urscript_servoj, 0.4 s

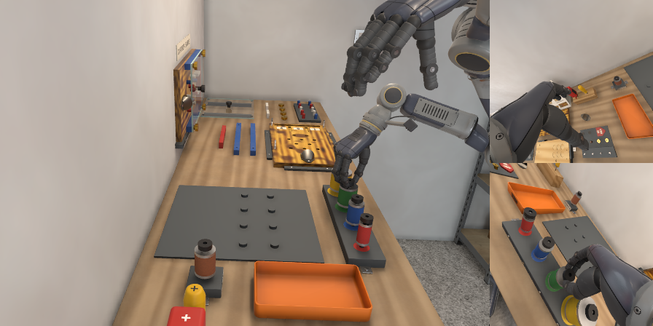R joints 12 -22 27 124 37 -79 -47, 301 -297 101, -1 0 -100, 97 22 -1, 20, tips 15 30 124, 24 64 125, 6 65 125, -10 42 56, -22 41 51. L joints -59 92 52 97 -75 -97 -33, 505 106 460, 0 0 -100, -100 0 0, 96, tips 15 12 123, 21 -106 124, 4 -106 125, -13 -107 122, -28 -104 102. Torso joints 735. Base. Camera 821 568 574, -24 -88 -41, -97 24 4
servoj([0.2050, -0.3774, 0.4770, 2.1603, 0.6437, -1.3801, -0.8218]) # right
rq_move(202) # right
set_thumb([0.015, 0.030, 0.124]) # right
set_index([0.024, 0.064, 0.125]) # right
set_middle([0.006, 0.065, 0.125]) # right
set_ring([-0.010, 0.042, 0.056]) # right
set_little([-0.022, 0.041, 0.051]) # right
servoj([-1.0225, 1.6144, 0.9162, 1.6902, -1.3011, -1.6904, -0.5697]) # left
rq_move(0) # left
set_thumb([0.015, 0.012, 0.123]) # left
set_index([0.021, -0.106, 0.124]) # left
set_middle([0.004, -0.106, 0.125]) # left
set_ring([-0.013, -0.107, 0.122]) # left
set_little([-0.028, -0.104, 0.102]) # left
set_torso([0.735])
set_base([0.000, 0.000, 0.0000])

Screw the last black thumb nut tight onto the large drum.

servoj([0.4483, -0.5408, -0.0822, 2.2623, -0.1576, -1.0903, 0.1919]) # right
rq_move(242) # right
set_thumb([0.018, 0.054, 0.115]) # right
set_index([0.022, 0.051, 0.121]) # right
set_middle([0.006, 0.052, 0.120]) # right
set_little([-0.021, 0.041, 0.052]) # right
servoj([-1.0213, 1.6128, 0.9187, 1.6893, -1.2987, -1.6880, -0.5693]) # left
set_base([0.000, 0.000, -0.0005])
